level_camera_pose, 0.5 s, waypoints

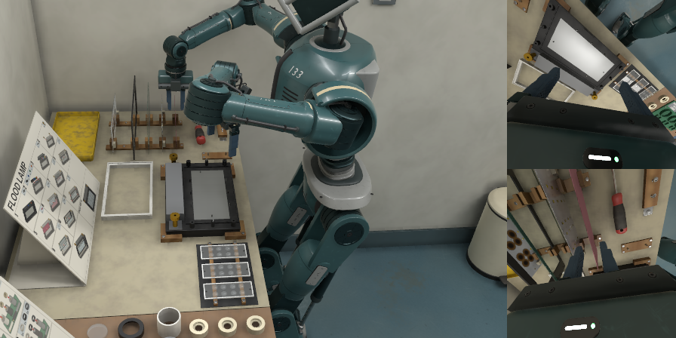R -194 980 1673, -1 100 0, 99 1 11, 30. L -30 890 1338, -1 100 -1, 54 0 -84, 110. Base. Camera 1124, 4 59 81, 100 -7 0
R451745668499600500599501511030 L492723584499600499554500416110 B500500500

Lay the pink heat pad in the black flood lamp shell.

R451746671499600500599501512030 L498717591499600500574501433110
